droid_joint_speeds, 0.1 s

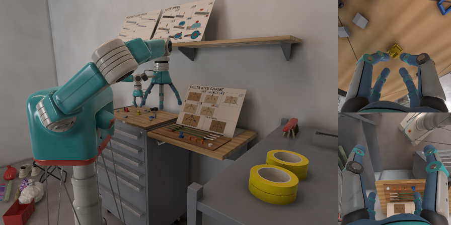R joints 116 55 -77 99 123 -98 -19, 394 -141 270, 0 0 -100, 0 100 0, 126, tips 0 -73 123, 72 0 123, 0 72 123, -72 0 123. L joints 100 135 -107 104 -79 86 -56, 200 657 91, 0 -1 -100, 74 -67 0, 32, tips 0 23 123, 22 0 123, 0 -23 123, -22 0 123. Torso joints 480. Base. Camera 407 -978 431, 2 97 -24, 100 -2 0

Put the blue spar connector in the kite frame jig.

[0.00, 0.00, 0.00, 0.00, 0.00, 0.00, 0.00, 0.00, 0.000, 0.000, 0.000, 0.000, 0.000, 0.000, 0.000, 0.000, 0.000, 0.000, 0.000, 0.000, 0.00, 0.00, 0.00, 0.00, 0.00, 0.00, 0.00, 0.75, 0.000, 0.000, 0.000, 0.000, 0.000, 0.000, 0.000, 0.000, 0.000, 0.000, 0.000, 0.000, 0.000, 0.000, 0.000, 0.00]
